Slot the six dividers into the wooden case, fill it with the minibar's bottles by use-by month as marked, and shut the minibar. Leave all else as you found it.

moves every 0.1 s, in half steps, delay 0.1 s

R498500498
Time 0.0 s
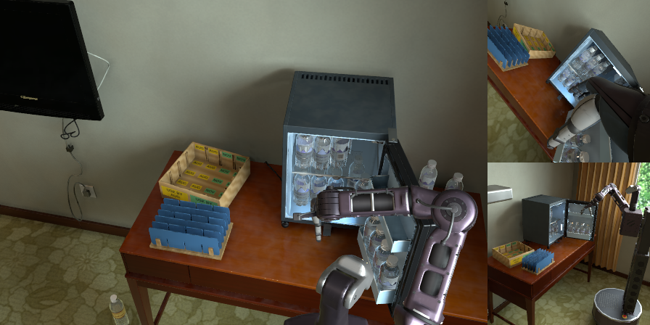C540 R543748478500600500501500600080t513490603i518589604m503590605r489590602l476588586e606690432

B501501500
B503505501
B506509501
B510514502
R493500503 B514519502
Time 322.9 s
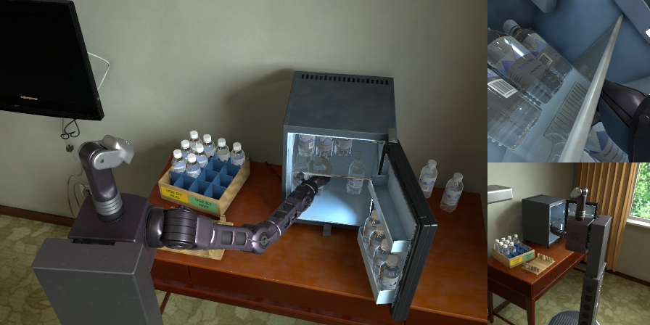C540 R563797597496497600600500504027t512515604i520557605m505553605r492533555l482533550e499790502

Rt502519496i499490498m500493497r500500497
R497496495t501520495i499490497m500491496
R499492484i499489497m499490496r500500498l501500498
R501488468t501519495r500500498
R507488448r500500498l501500498
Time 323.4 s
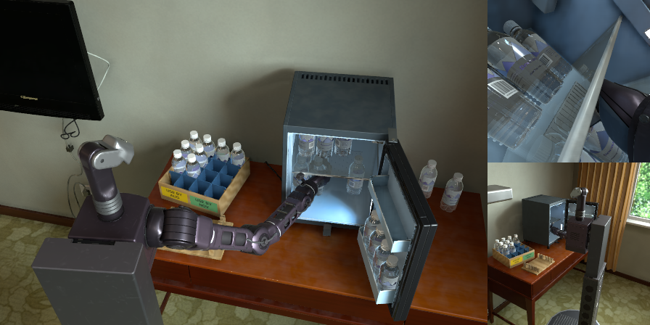C540 R563797595496497600600500504023t512518604i520555605m505553605r492534552l483533547e500792498

R507490434t503520495r500500498l500500498
R506492430
R502494429t505520495r500500498l500500498
R499494423
R494496418
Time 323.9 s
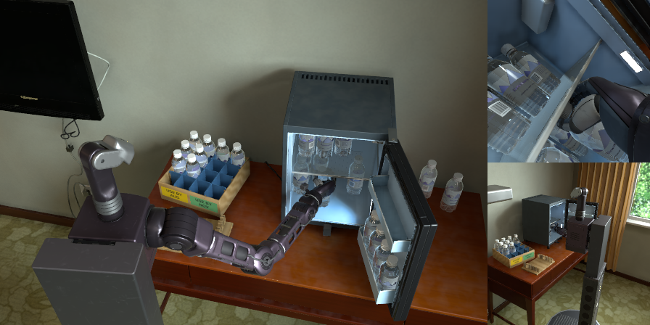C540 R565796576496497600600500504023t511518604i520554605m505553605r492533549l482533544e501797480

R486496413r499501499l500501499
R481496408
R478494403498500500500
R478488399496500499500
R478462411496500499500i498490497m500492497r500501499l500501499
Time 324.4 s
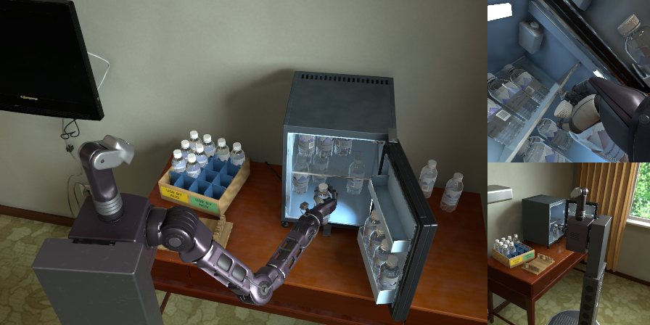C540 R561795552497499600600500503023t512518604i520554605m505553605r491534548l482534543e498799455

R478434427
R478410450498498500500
R481396466e522458451
R484390475500498498500e529454462
R484390477e528454466
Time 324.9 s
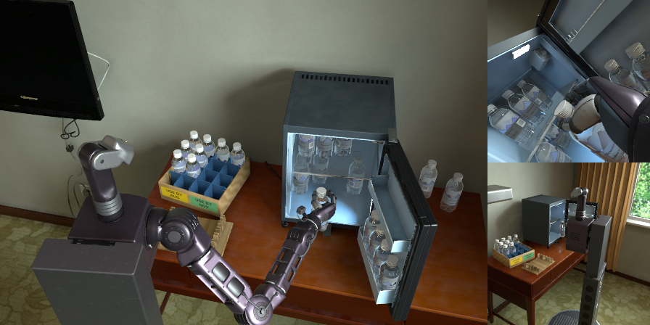C540 R557773538496501600600500504023t512518604i520555605m505553605r492535547l482535543e500791439

R482392477502498500500
R482390477
R482390475
R482390475500498498500e530442479
R482392477e530440481
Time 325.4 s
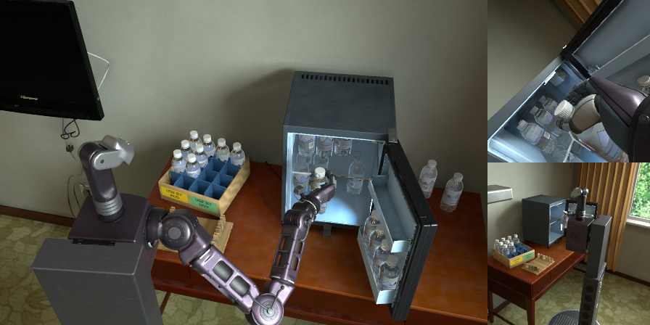C540 R553748532495501600600500505023t512518604i520555605m505553605r492535547l482535543e507778433

R482390477
R482390475500498500500
R482392477
R482394477e529470523
R482398477
